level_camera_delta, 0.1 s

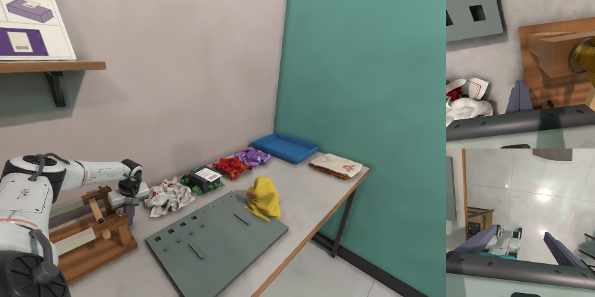R 355 199 27, 0 100 0, 66 0 -75, 128. L -371 593 623, -24 96 12, -74 -11 -66, 0. Base. Head 49 24. Camera 614, 0 41 91, 100 0 0

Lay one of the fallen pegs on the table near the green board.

R499500499500500500500 L478501483497499503507 B500500501
